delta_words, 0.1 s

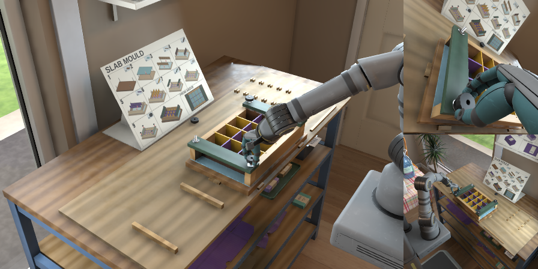R 135 757 998, 0 100 0, -39 0 92, 22, tips 12 21 105, 19 56 105, 6 56 106. Base. Camera 879, 0 56 83, 100 1 0

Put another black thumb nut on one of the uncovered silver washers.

R down 4 close 15t501513497i499494498m499492497 B500500500
